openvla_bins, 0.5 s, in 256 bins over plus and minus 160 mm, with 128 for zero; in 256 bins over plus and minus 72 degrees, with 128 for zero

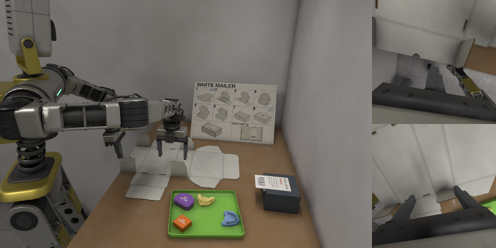R -54 126 1089, 0 91 41, 97 9 -21, 95. L -286 135 1156, 13 91 39, -14 41 -90, 0. Base. Camera 641, -1 -91 -41

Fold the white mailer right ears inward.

144 167 119 128 123 126 189 126 146 106 128 129 127 0 128 128 128
